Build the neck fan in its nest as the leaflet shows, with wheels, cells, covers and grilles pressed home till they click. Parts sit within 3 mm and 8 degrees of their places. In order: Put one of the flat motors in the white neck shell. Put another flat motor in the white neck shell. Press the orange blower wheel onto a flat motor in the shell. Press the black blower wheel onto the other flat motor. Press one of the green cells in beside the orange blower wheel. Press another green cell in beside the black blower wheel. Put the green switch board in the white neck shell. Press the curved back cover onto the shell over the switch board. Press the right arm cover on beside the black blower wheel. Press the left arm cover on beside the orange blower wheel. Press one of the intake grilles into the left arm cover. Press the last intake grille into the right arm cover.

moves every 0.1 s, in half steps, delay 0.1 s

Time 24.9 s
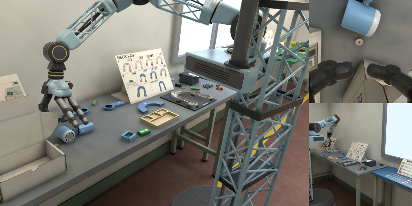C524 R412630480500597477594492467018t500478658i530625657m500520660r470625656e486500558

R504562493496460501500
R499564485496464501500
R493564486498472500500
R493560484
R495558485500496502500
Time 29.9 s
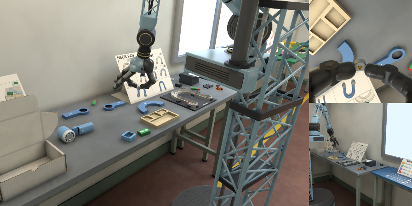C524 R496613556494597524401491511012t500481658i530613666m500516660r470613666e518435510

R596512580500592498500
R596514580500590498500
R598514581500590498500
R600514581500592498500
R598512579498590498500
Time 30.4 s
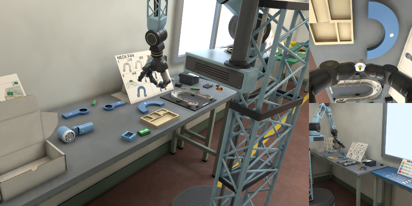C524 R521616577514597521442491581012t500481658i530613666m500516660r470613666e515439528

R596514578498588498500
R597514576500586498500e496526593
R597514575500586500500e498530589
R598514573500586500500e507530599
R597514575500586500500e517530609
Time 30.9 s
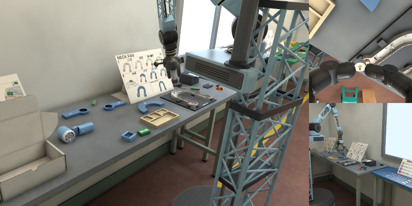C524 R546619596525597503517492598012t500481658i530613666m500516660r470613666e515445554

R599516575500586500500e522534615
R604516572500588500500e530538616
R606518572500590500500
R608520573500590500500
R608526571500590500500
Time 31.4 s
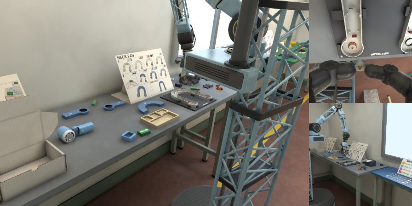C524 R573624616519597484583493555012t500481658i530613666m500516660r470613666e523455585

R609532569500588500500
R604542564502582500500
R593556555502568500500e565576605
R574566539500548500500
R543562521500528500500
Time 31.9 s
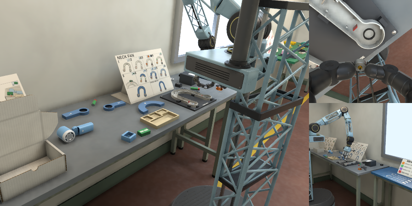C524 R597637631505597475599493492012t500481658i530613666m500516660r470613666e538474614

R517546507502512500500
hold
R500504500502500498500
hold
hold
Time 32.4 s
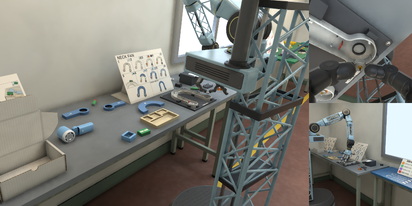C524 R599643632504597475599492486012t500481658i530613666m500516660r470613666e541479618

R501516504505500505500
R503532507508500510500
R505536507
R502530502501500504500t500501499m500499499
R498518500t500501500m500499500
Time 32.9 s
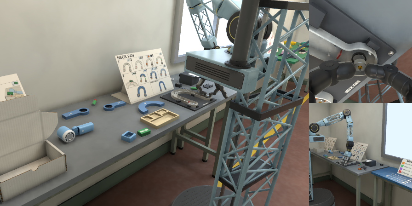C524 R599649633499598478599497486012t500481658i530613666m500516660r470613666e548481623

Rt500499500m500501500
hold
Rt500498500m500502500
Rt500499500
hold
R500498500t500499500m500502501
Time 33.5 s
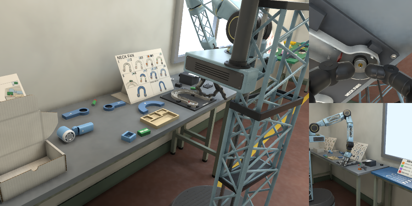C524 R599650633499598478599498486014t500479658i530613666m500517659r470613666e549482624

R500486500t500495500i500501499m500507501r500501500
R505472505500498500500t500492500i500506496m500510501r500506496
R519468528504494499500t500489501i500508493m500511500r500508494e500482492
R532472553506488499500t500488500i500508493m500511500r500508493e510490500
R549478581508480500500i500506495m500508500r500507495e528498512
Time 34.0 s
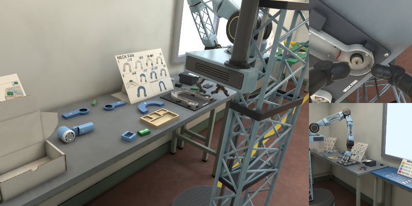C524 R603644639500598481599498490036t500470658i530620661m500529660r470620661e549478622

R564484598510474502500e544504523
R572490608512470502500i500502498r500503498e555508529
R572496610514470503500e563510531
R570498610514470503500i500501499e569516532
R570502608516470503500e573518531
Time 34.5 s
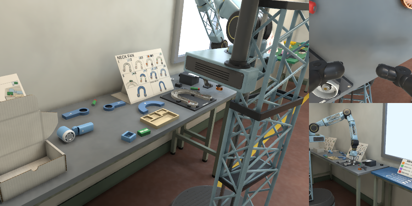C524 R620642666502600491599500516046t500464658i530624657m500534660r470625657e563481630

R569506606514472503500e577522532
R564510596513474505500e576524529
R548514575509482504500e560526524
R531518547508490502500e540524516
R512512523e519512508
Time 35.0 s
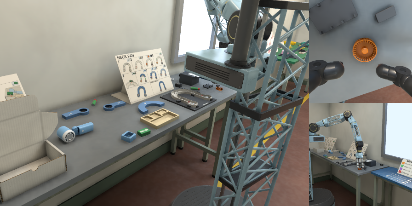C524 R634645689500600499594501534046t500464658i530625657m500534660r470625657e579488637

hold
hold
R500500500
R500502500
R498520500
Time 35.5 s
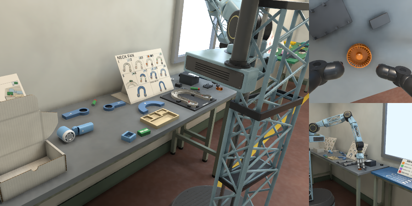C524 R634646689500600500594500535046t500464658i530625657m500534660r470625657e580489637

R496538499
R496540501
R498530502
R498516500500500500500
R500506500
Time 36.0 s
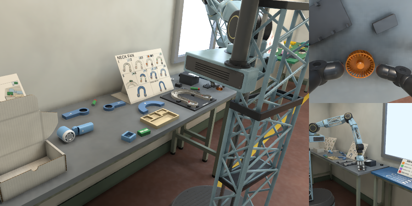C524 R633654689500600500594500535046t500464658i530625657m500534660r470625657e581494639

R500500500
Rt500501500m500498500
Rt500504500m500495500
Rm500495500
Rm500495500
Rt500505500m500495500
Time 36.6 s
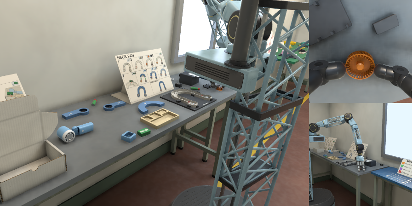C524 R633654689500600500594500535039t500467658i530625657m500529661r470625657e581494639

Rt500501500m500498499
Rt500502499i500496503r500498502
Ri500494505r500497503
Ri500493506r500496503
Rr500497503
Ri500496503r500498502
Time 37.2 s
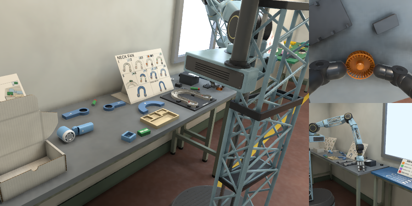C524 R633654689500600500594500535038t500467658i530618662m500529660r470620661e581494639

R500496500i500497502m500497499r500496503
R498482498500498500500i500496503r500497502
R492464490500490500500t500502499i500496503m500496499
R476452469500468500500r500502498
R460452443500446500500i500497502r500504497
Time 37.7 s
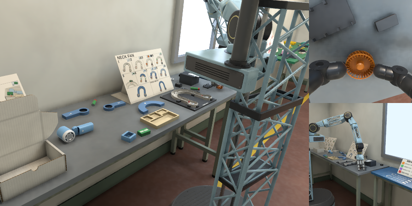C524 R631647687500600500590500544038t500467658i530613666m500529660r470612667e580487637

R451460429500428500500e503416466
R446470422498418500500
R441480419498414500500
R440482421498414500500
R441486419498414500500
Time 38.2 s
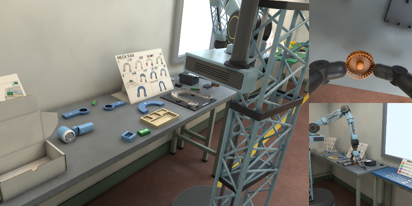C524 R617640667500600501538499592038t500467658i530612667m500529660r470615665e585466628

R441488419496414501500
R441492419496414501500
R441494419498414500500
R441496419500414500500
R439496418498416502500
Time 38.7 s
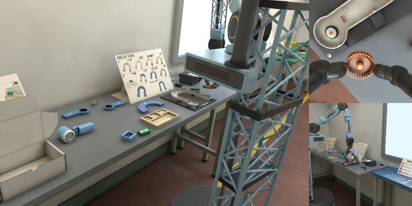C524 R602638645500600501461499592038t500467658i530611667m500529660r470615665e594455622

R439498418498416502500
R439500416498414500500
R441500419500414500500
R441502419500416500500
R439504418498416500500
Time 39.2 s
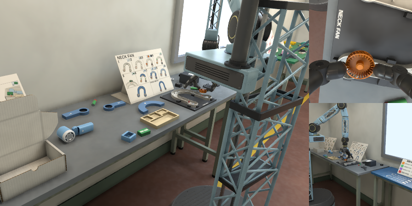C524 R587637624500600501407500538038t500467658i530611667m500529660r470615665e590453620

R439506418498416500500e438508496
R440510421498420500500
R445514426500428500500
R456518442500450500500
R471520460500474500500
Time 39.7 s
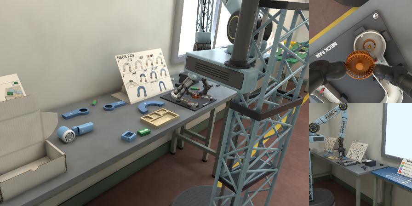C524 R573640604500600500404500473038t500467658i530611667m500529660r470615665e571456618

R487514481
R497504493500498502500
hold
hold
R502518500t500503499m500495499
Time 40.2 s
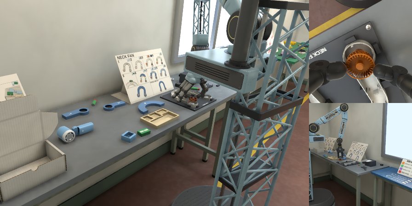C524 R571642602499600500405500469038t500467658i530611667m500529660r470615665e569458619

R502534500t500506498i500498501m500491497r500501499
R502532500t500509496i500494504m500486494r500499501
R502518500t500510496i500492505m500485493r500497502
R500512500t500511496i500492505m500484493r500496503
R500516500i500492504
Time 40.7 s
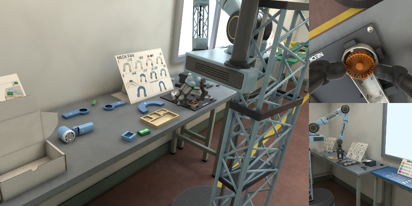C524 R572647602499600500405499469038t500467658i530604672m500529660r470612668e569464623

R500518500i500493504r500496503
R500520500i500494503r500497502
hold
Rt500508498m500487497
R500508500t500503500i500501500m500495500r500502499
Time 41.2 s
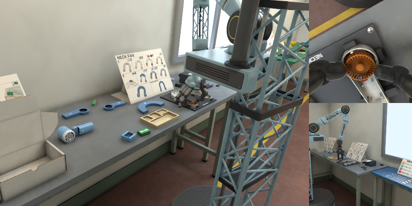C524 R572648602499600500405499469039t500467657i530597676m500530658r470606671e568465624

R500500500t500500501i500502499m500500501
R500496500t500499500
R500496500t500498500m500501500
R500496500m500502500
Rt500497500i500512493m500504500r500507495
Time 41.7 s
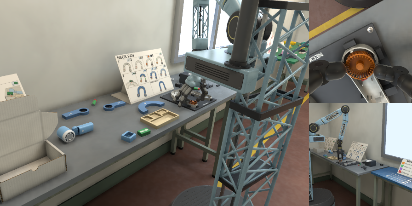C524 R572647602499600500405499469041t500466657i530599675m500530659r470609670e568464623

Ri500516490m500504501r500509493
Ri500518488
R500498500i500514490r500505496
R501486506i500510492r500506495
R501472516500498500500i500507494
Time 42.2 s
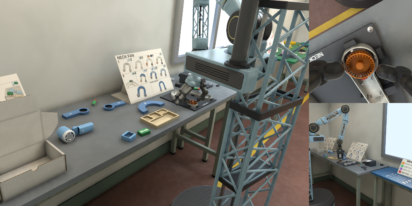C524 R572646602499600500405500469046t500464657i530620661m500534660r470615665e569463622

R503464545502496500500i500505496
R507466577504494503500r500505496
R510468604505490503500
R511470618505486503500r500505496
R508474622507486504500r500505495
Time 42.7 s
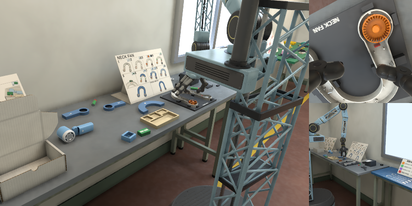C524 R573638623497600503408499462046t500464657i530625657m500534660r470620661e578453618

R508476624507486505500r500504496
R510480624507486505500r500504496
R511482627507484505500
R510484624507486505500
R510484624509486506500e562516516
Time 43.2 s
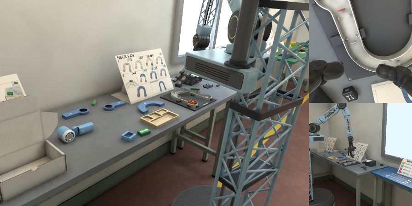C524 R574632656492599508414497450046t500464657i530625657m500534660r470621660e594453620

R510484624509486506500e560522518
R509484626507486505500r500505496e563528521
R509486626507486507500e565536523
R511488627507486507500
R510488624507484507500r500501499
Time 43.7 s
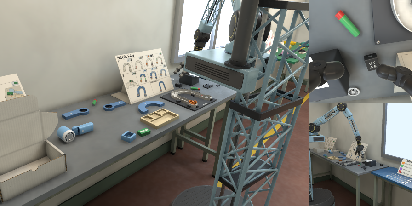C524 R576628689485598512421496439046t500464657i530625657m500534660r470625657e609461626

R510488624509484508500
R510488624509486508500
R509490626507486507500
R509492626507486507500
R510494624507486507500
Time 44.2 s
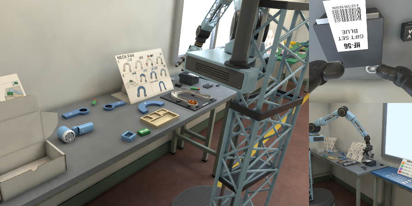C524 R578625721478596514431494428046t500464657i530625657m500534660r470625657e622478634

R509494618507488507500
R507496607505490505500
R504500582505494503500
R501504555
R499502526
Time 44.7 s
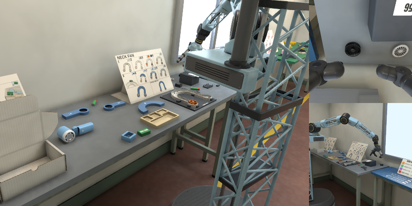C524 R580625746472595514437494423046t500464657i530625657m500534660r470625657e624498640

R498500508
hold
hold
R487518512498500498500
R473536523496500497500
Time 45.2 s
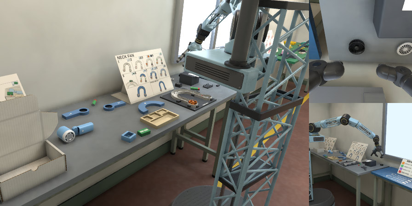C524 R579626748473595515437494423046t500464657i530625657m500534660r470625657e622501641

R459560531493500495500
R460570535494500491500
R463572531494500491500
R473564523496500491500
R485546513
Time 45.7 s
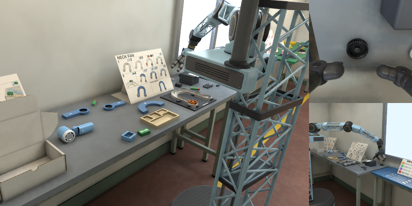C524 R570642755479597509437493423046t500464657i530625657m500534660r470625657e606527645

R495522505501500496500
hold
hold
hold
R502520500
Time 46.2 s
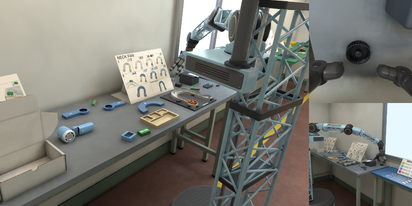C524 R570645756480598509437494423046t500464657i530625657m500534660r470625657e603531645

R504538501
R502546498
R500532500
hold
R500504500500500500500
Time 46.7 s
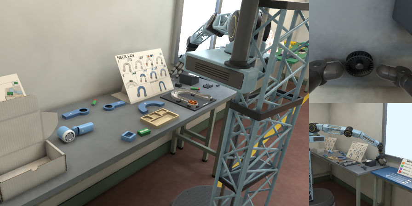C524 R570653756480598509437494423046t500464657i530625657m500534660r470625657e602539645

hold
Rt500501500m500499500
Rt500504500m500495500
hold
Rm500495500
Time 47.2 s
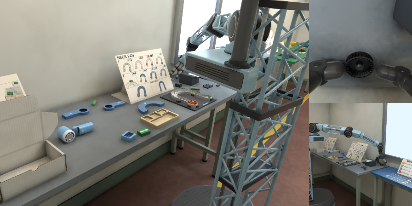C524 R570653756480598509437494423041t500466657i530625657m500530660r470625657e601540645

Rt500505500m500495500
Rt500505500m500495500
Rt500501500i500499501m500498499r500499501
Ri500496504r500496503
Ri500494505r500495504
Ri500495504r500495504
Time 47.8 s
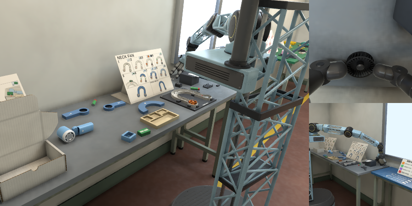C524 R570653756480598509437494423038t500468658i530623659m500529660r470623659e602540645

Ri500498502r500495504
Ri500497502
hold
R498498500i500498501r500497502
R498480498i500497502m500497499r500497503
